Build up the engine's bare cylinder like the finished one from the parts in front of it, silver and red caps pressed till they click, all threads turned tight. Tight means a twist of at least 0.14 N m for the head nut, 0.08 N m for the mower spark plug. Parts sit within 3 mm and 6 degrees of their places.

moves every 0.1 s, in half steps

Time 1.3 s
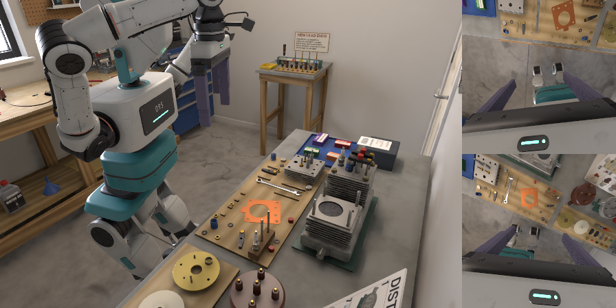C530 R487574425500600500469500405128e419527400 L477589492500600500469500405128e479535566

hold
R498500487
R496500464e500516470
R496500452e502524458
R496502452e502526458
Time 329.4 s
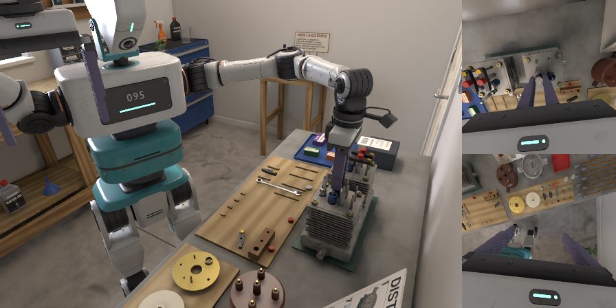C530 R427553363500600500417500445128e360511386 L563621410500600500446500416020e542560482

L502526501
L502532501
L502534501
L502536501
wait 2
L500526500
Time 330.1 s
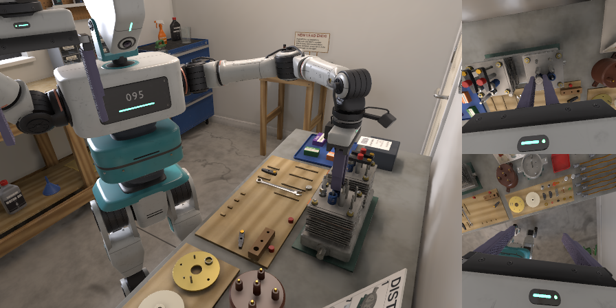C530 R426553363500600500417500445128e360511386 L563622410501600499446500416020e542560482

L500516500
L500506500
L500498500
L500496500
hold
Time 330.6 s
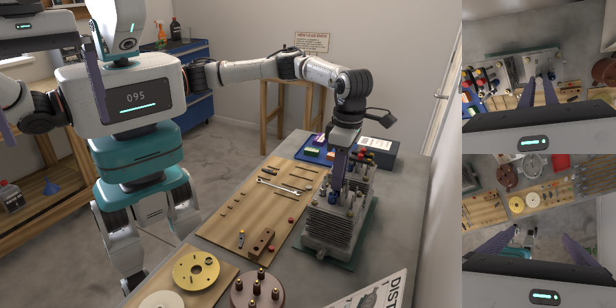C530 R427553363500600500417500445128e360511386 L563622410500600500446500416020e542560482

hold
L501498498
L500500500500500500510
L500500500500500500505
hold
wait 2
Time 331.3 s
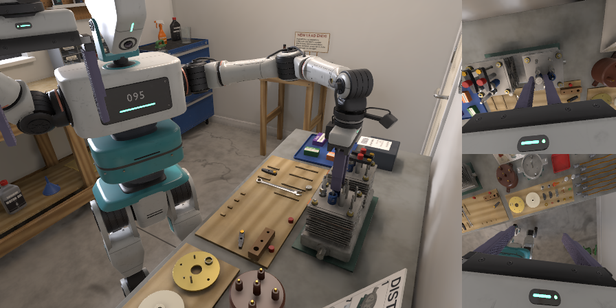C530 R427553363500600500417500445128e360511386 L563622410500600500446500416025e542560482

hold
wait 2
L500478500500486500506
L501456504500468500500
L498448516500442500500
L499456533500418500500
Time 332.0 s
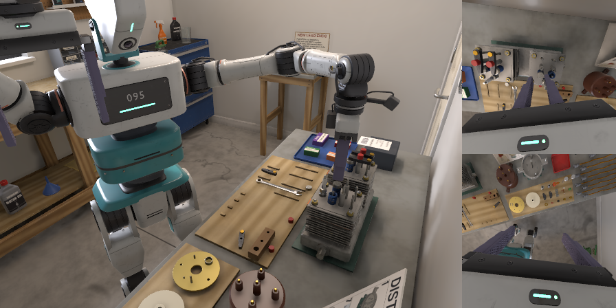C530 R427553363500600500417500445128e360511386 L563613412500600500476500403031e542557483

L496478552500402500500
L495500566500394500500e510496567
L496518571502392501500
L495528566500392500500
L495534562500392500500
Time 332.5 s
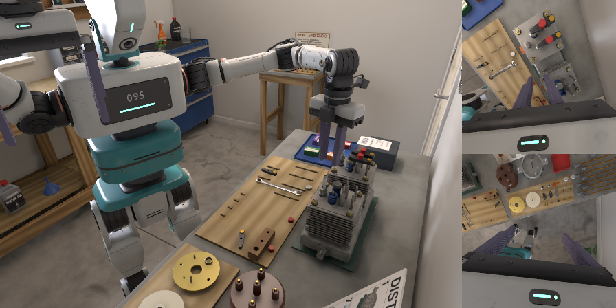C530 R427553363500600500417500445128e360511386 L562615430501600500569499427031e544558500

L495538562499392502500
L495542560499392502500
L496544558500392500500e494518559
L495548556502390501500e492514552
L496548552499390502500
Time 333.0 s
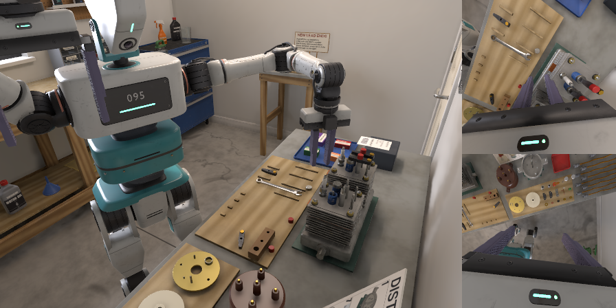C530 R427553363500600500417500445128e360511386 L561628446500600500598500522031e543563517

L496550552500392500500
L497554550500392500500
L496556545500392500500
L497558544500392500500
L497560537500392500500
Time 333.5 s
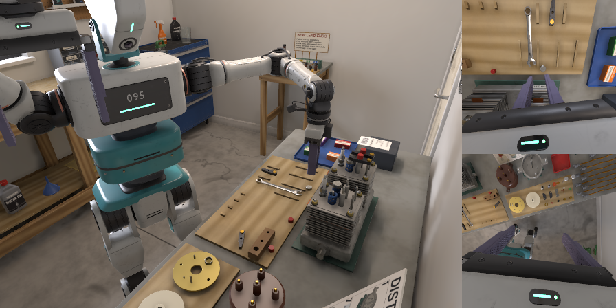C530 R427553363500600500417500445128e360511386 L560643458500600500532500595031e540570530

L499562532500396500500
L499556521500420500500
L499546508500448500500
L499526502500474500500
L500508500500492500500
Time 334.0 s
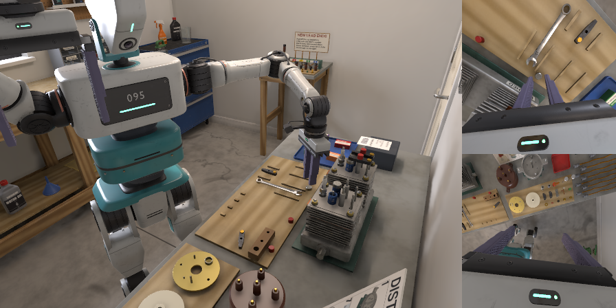C530 R427553363500600500417500445128e360511386 L560655462500600500478500598031e539572533

hold
hold
hold
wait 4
L500520500
L501538498
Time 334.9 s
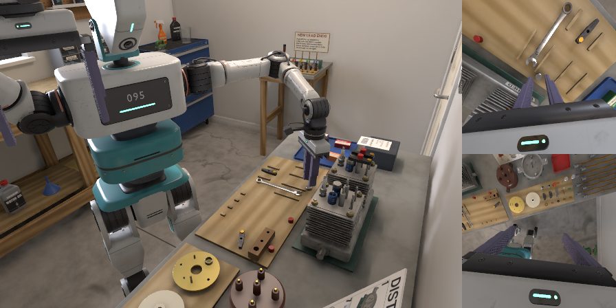C530 R427553363500600500417500445128e360511386 L560657462500600500478500598031e539572532

L501540498
L500532500
L499518502
L500506500
hold
L500500500500500500469
hold
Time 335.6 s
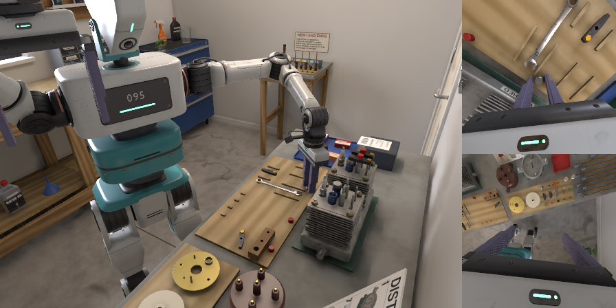C530 R427553363500600500417500445128e360511386 L560663462500600500478500598031e540573531

hold
hold
hold
hold
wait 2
L500476500
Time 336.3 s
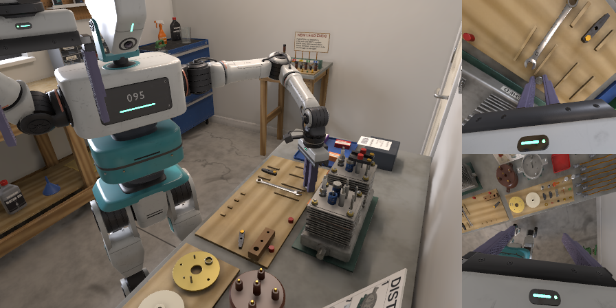C530 R427553363500600500417500445128e360511386 L560663462500600500478500598021e539573531

L501450498
L499428496500506500500
L500412489500514500500
Re500500500 L501400468500522500500e509476480
L499396444502530501500
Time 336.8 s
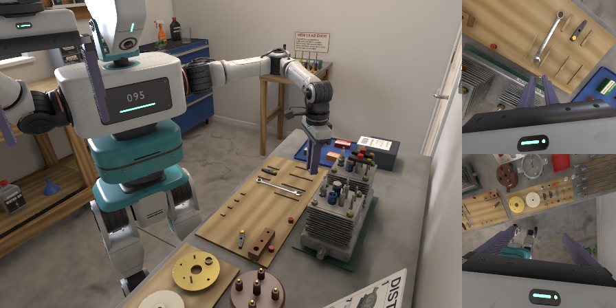C530 R427553363500600500417500445128e360511386 L560643459500600499488501599021e539570531

L499398425502534501500
L497408414502534501500
L498416404500534500500
L499424397498534499500
L498434393498532499500
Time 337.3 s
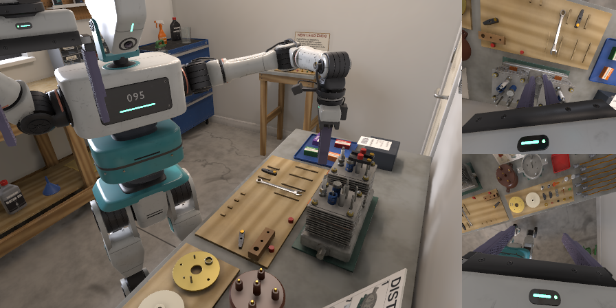C530 R427553363500600500417500445128e360511386 L559617435500600500521500598021e544559507

L498444389500532500500
L498462387500532500500e483470388
L498484393498530499500e477478394
L498512416498524499500
L501536443499520497500
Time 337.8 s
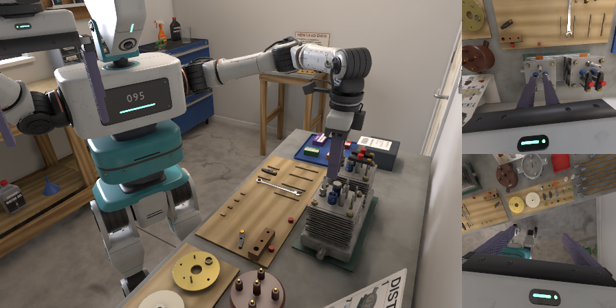C530 R427554363500600500417500445128e360512386 L558611405499600501549499587021e540553478

L503546469499514497500
L501544490498508499500
L501528498
hold
L500500500500500500500
hold
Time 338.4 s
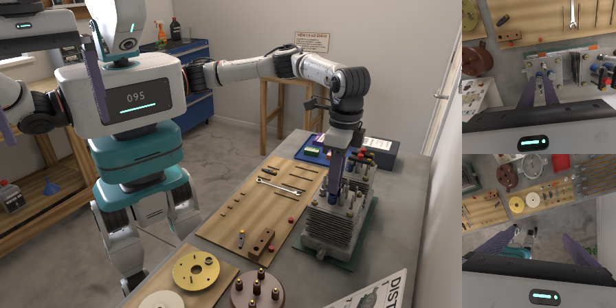C530 R427553363500600500417500445128e360512386 L558618402500600500554500584021e540557475

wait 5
L499502502
L499504502
L501506503
L499506502
L500508500
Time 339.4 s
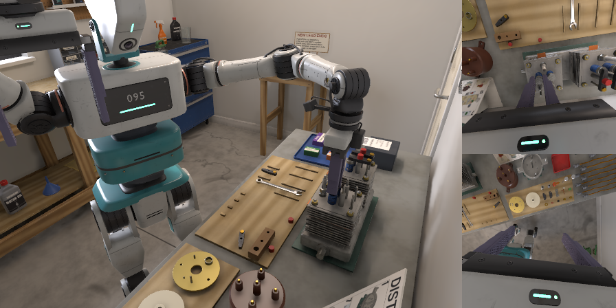C530 R427553363500600500417500445128e360512386 L558619403500600500554500584021e540557475

L500510500
L500510500
L500512500
L500514500
L500518500
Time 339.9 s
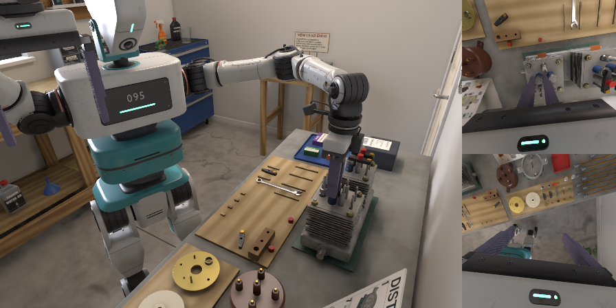C530 R427553363500600500417500445128e360512386 L558622402500600500554500584021e540558475

L500524500
L499530502
L501532503
L501534503
hold
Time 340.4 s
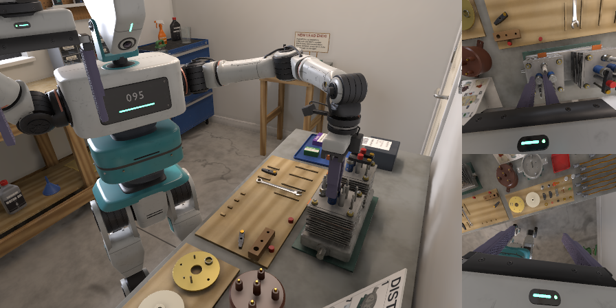C530 R426553363500600500417500445128e360512386 L558622402501600499554501584021e540559476

hold
L499524502
L499514502
L499504502
L499496502
L499494502
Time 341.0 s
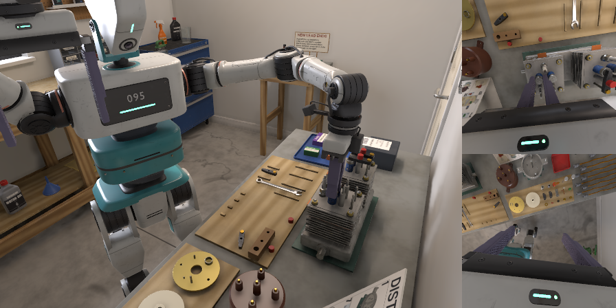C530 R427554363500600500417500445128e360512386 L558622402500600500554500584021e540558476

hold
hold
L499496502
L499498502500500500510
L499500502500500500505
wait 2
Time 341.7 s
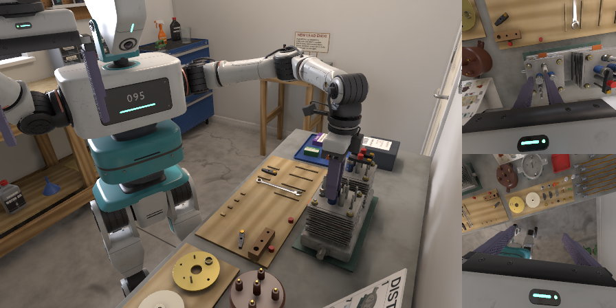C530 R427553363500600500417500445128e360512386 L558622402500600499554501584030e540558476

hold
hold
hold
hold
L500474500
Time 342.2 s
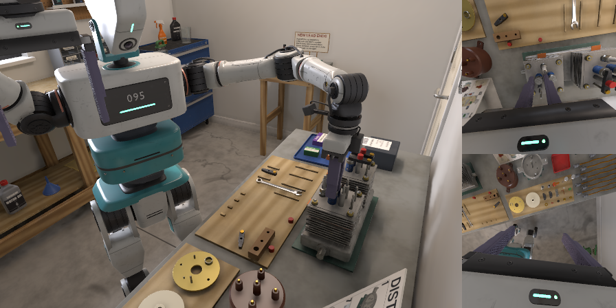C530 R427553363500600500417500445128e360512386 L558621403500600500554500584025e540558476

L499446504
L493428519500502500500
L486428540
L478448568
L468474595
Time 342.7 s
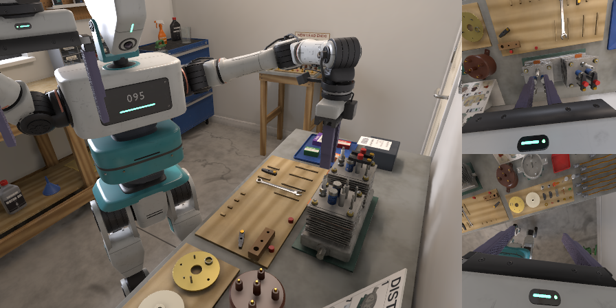C530 R427554363500600500417500445128e360512386 L554605414500600499555500584026e541552484

L462506612e516510614
L457530620502502501500e509522622
L457546620
L457556619
L459566615
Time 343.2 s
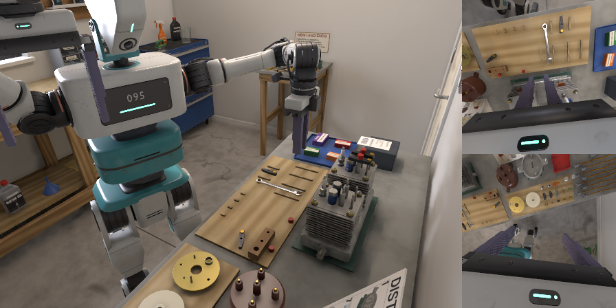C530 R427553363500600500417500445128e360512386 L543615446501600499555500583026e543560517

L459570613501502503500
L461574609
L461578607
L463582604
L464584600502502501500e421546595
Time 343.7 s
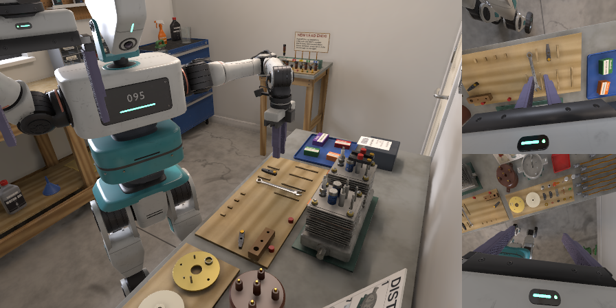C530 R427553363500600500417500445128e360512386 L533636475500600499556500583026e530575548

L468584588e417542583
L474582573
L483566547
L492548523
L497526508
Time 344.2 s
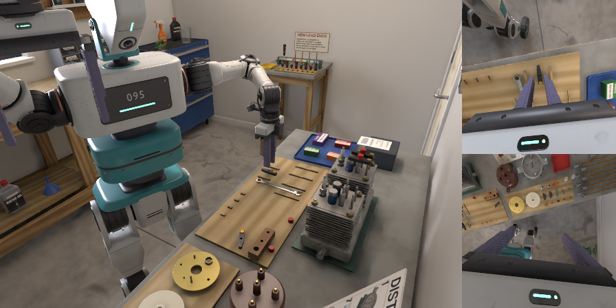C530 R427554363500600500417500445128e360511386 L528654489500600500557500582026e513581563

hold
hold
hold
hold
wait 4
L502520501
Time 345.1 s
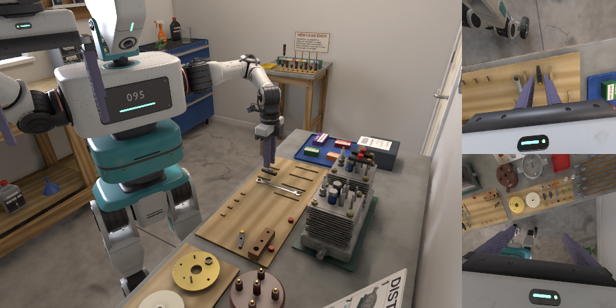C530 R427553363500600500417500445128e360511386 L528655489500600500557500582026e513581563

L501538503500502500500
L499540502
L500532500e506502496
L500518500
L500506500
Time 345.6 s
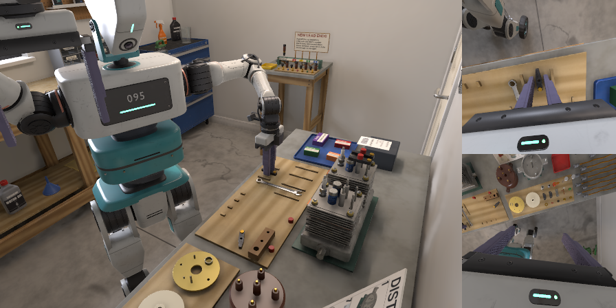C530 R427554363500600500417500445128e360512386 L528663490500600500558500582026e515580562

hold
L500500500500500500474
hold
hold
hold
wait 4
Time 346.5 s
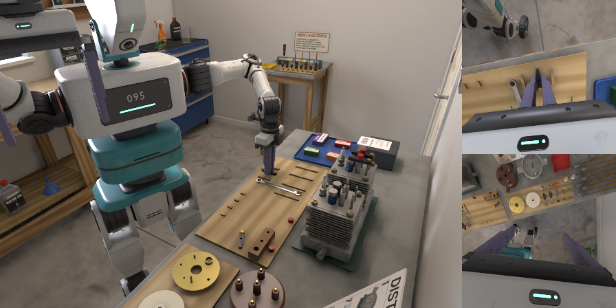C530 R427553363500600500417500445128e360512386 L528663490500600500558500582014e515580562

L503478497
L507452488
L515432463
L529422438502498501500
L539422421
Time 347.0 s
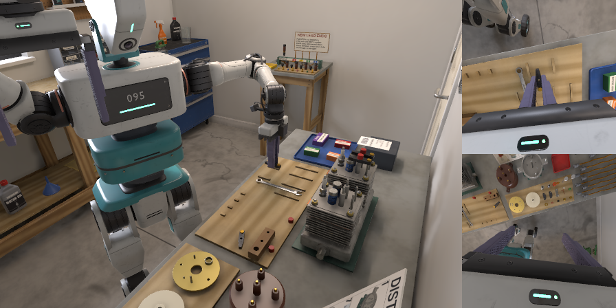C530 R427553363500600500417500445128e360512386 L532649482500600500557500582014e522579556

L544424412
L545428406
L545434404498498499500
L548438401e546452402
L551440399
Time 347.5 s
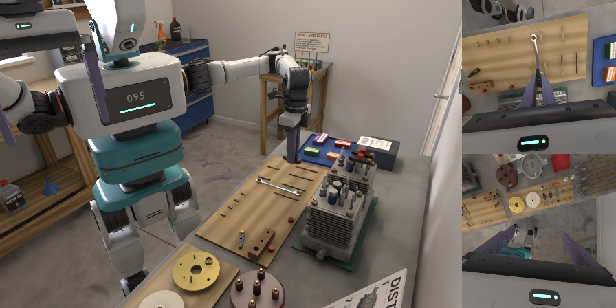C530 R427553363500600500417500445128e360511386 L544630456499600501556500583014e539568531

L551440399
L549446399498498499500
L550448397
L551452395499498497500e502460388
L552458396e493464385
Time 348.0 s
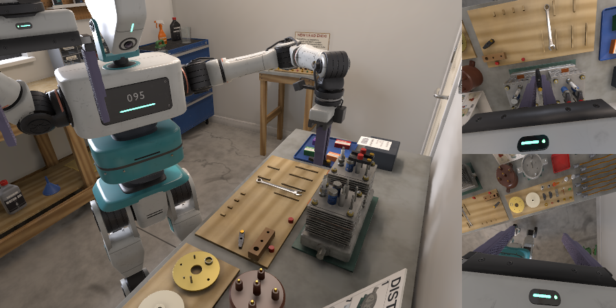C530 R427553363500600500417500445128e360511386 L558615428499600501555500584014e544556501

L552462397e484472379
L544478412
L534496434499498497500
L524514464
L514522486
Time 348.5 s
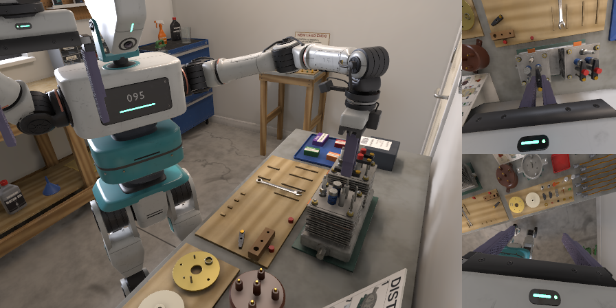C530 R427554363500600500417500445128e360511386 L567611407499600500554500584014e539553475

L507516498
L502508501
L499502502
hold
hold
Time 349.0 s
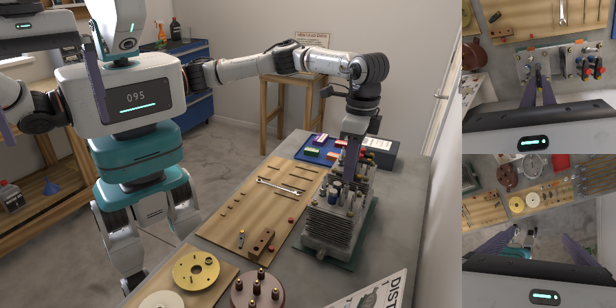C530 R427553363500600500417500445128e360511386 L568613406500600500554500584014e539554475

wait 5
L500502500
L502504501
L502506501
L500508500
L500508500
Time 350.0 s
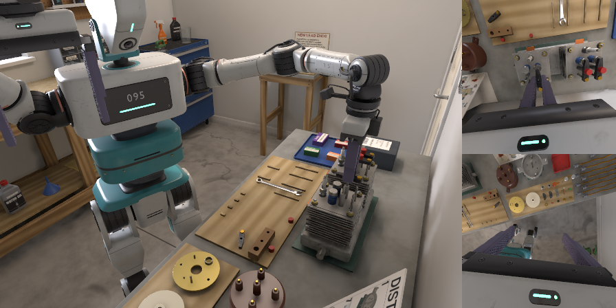C530 R427553363500600500417500445128e360511386 L568614407500600500554500584014e539555476

L500508500
L500510500
L500512500
L500510500
L500510500
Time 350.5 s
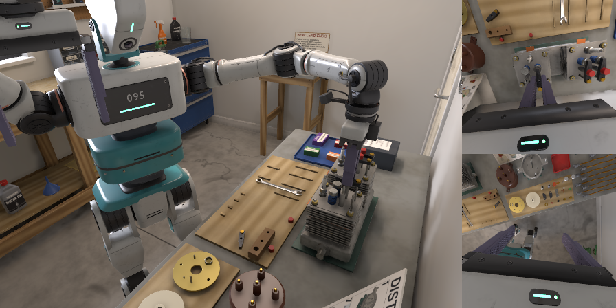C530 R427553363500600500417500445128e360511386 L568617407500600500554500584014e540556476

L500510500
L499510502
L499510502
L500508500
hold
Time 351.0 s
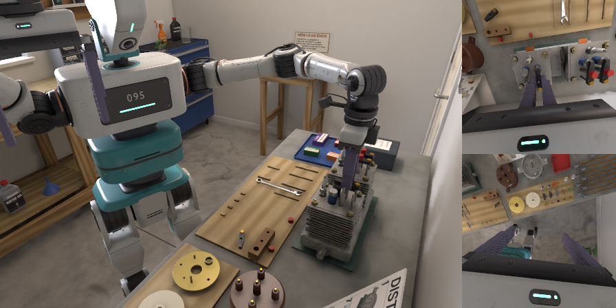C530 R427553363500600500417500445128e360511386 L568619407500600500554500584014e540557476

hold
hold
L500500500
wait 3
L500500500500500500510
L500500500500500500507
hold
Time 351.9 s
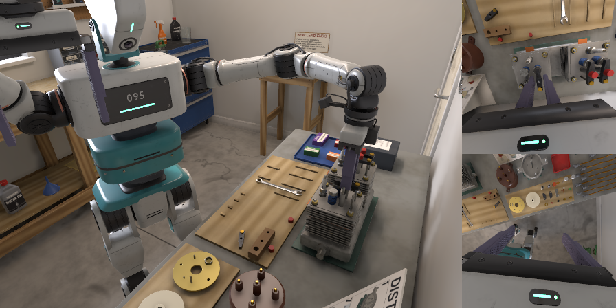C530 R427553363500600500417500445128e360511386 L568619407500600500554500584024e540557476

hold
hold
hold
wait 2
L500478500500502500500
L498456499500504500500
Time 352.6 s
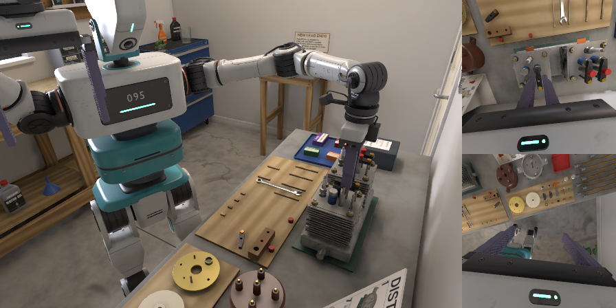C530 R427553363500600500417500445128e360511386 L568616407500600500555500584021e540556476

L485446499500512500500
L467452499500520500500
L437474497500528500500
L411498498500534500500
L395524496500540500500
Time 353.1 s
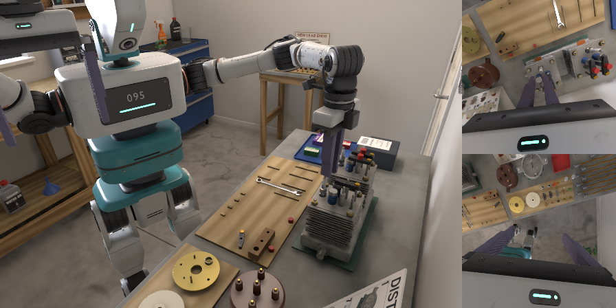C530 R427553363500600500417500445128e360511386 L552609406501600499574500568021e540552479

L385542495501542503500
L385558495501544503500
L389564496501544503500
L393572497499544502500e499514485
L395576496499544502500e496518475
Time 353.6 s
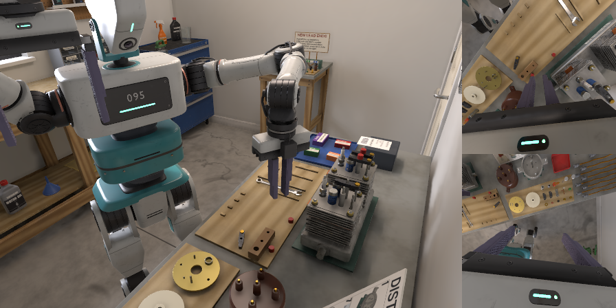C530 R427553363500600500417500445128e360511386 L522626405501600500595499532021e541556479

L401582496501544503500e495530466
L408586497499544502500e491534459
L420590497499542502500e489532460
L435588498499538502500e488538462
L460572498500528500500
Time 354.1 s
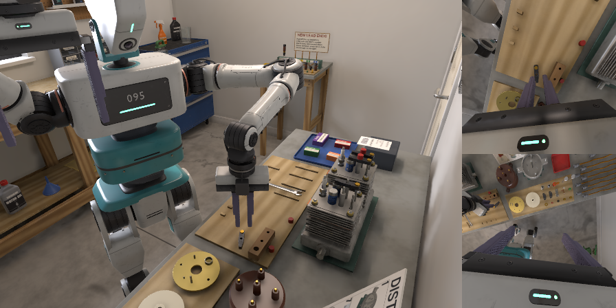C530 R427553363500600500417500445128e360512386 L500650405500600501600500493021e538565468

L484550498500516500500
L496526501499506502500
L500508500
hold
hold
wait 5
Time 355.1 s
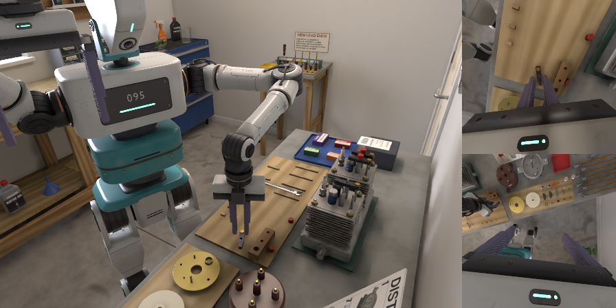C530 R427553363500600500417500445128e360511386 L499655405500600500599500489021e538568466

L502520501500502500500
L502538501500504500500
L500540500
L501530498
L500518500
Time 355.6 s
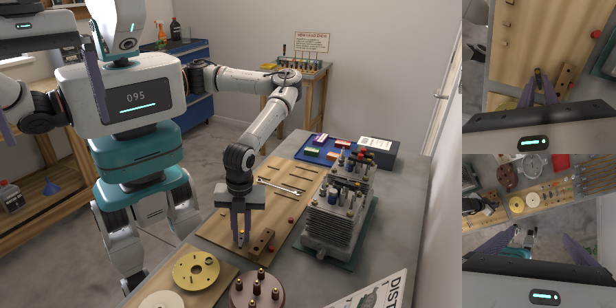C530 R427553363500600500417500445128e360511386 L499662405500600501599501487021e537572465

hold
hold
L500500500500500500479
hold
hold
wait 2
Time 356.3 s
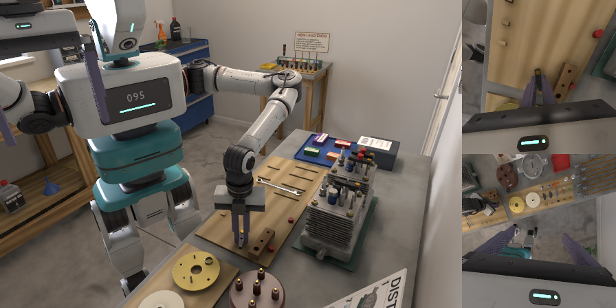C530 R427553363500600500417500445128e360511386 L499663405500600500599500487014e537573465

hold
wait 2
L504474499500512500500
L513446500498528499500
L535422498498552499500
L560408494500572500500
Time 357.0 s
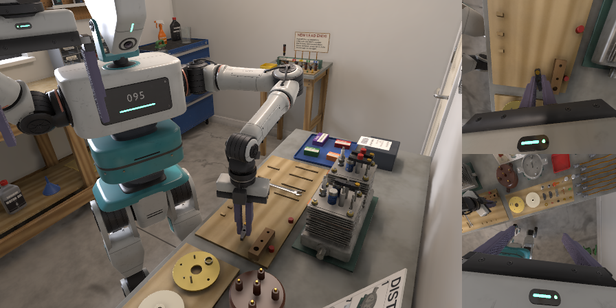C530 R427553363500600500417500445128e360511386 L503653404500600499594500466014e539568469

L581402493502584501500
L592406493503588499500
L598412493501590498500e504466525
L603416492501590498500
L607420492501590498500
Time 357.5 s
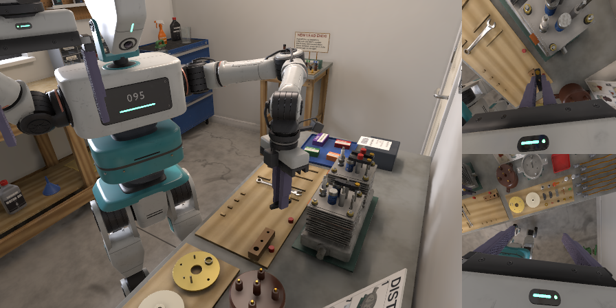C530 R427553363500600500417500445128e360511386 L528627402500600500539500408014e541559476

L608426490500590500500
L608434490501588498500
L607442492499586497500
L594460493499572497500
L577478494499556497500
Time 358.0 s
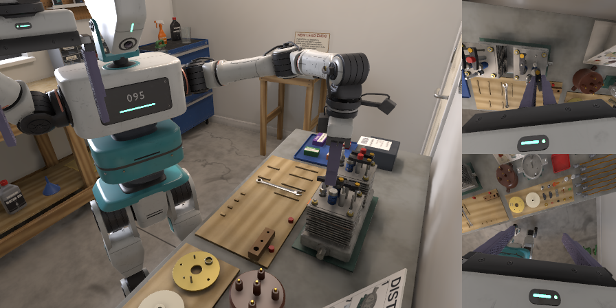C530 R427553363500600500417500445128e360511386 L555611400499600500468499405014e538556472

L547504494501538496500
L521522495501520496500
L507520498499510497500
hold
L500500500500500500500
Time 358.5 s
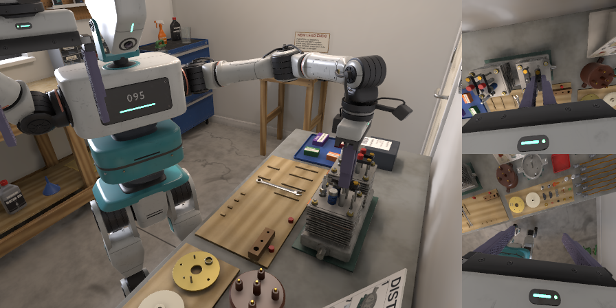C530 R427553363500600500417500445128e360511386 L563613399500600500445500416014e537557469

hold
hold
hold
hold
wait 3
L498502499
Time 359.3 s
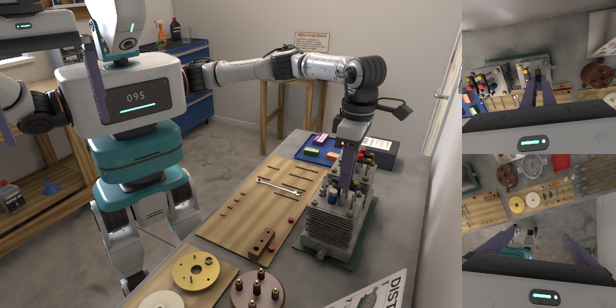C530 R427553363500600500417500445128e360511386 L563613399500600500446500416014e537557469

L499504497
L501506498
L500508500
L500508500
L500508500
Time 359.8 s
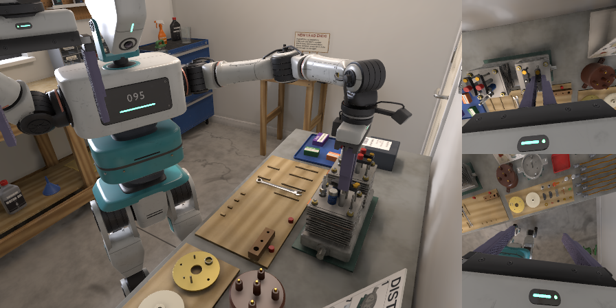C530 R427553363500600500417500445128e360511386 L563615399500600500446500416014e537558469

L500510500
L500512500
L500512500
L500510500
L500510500
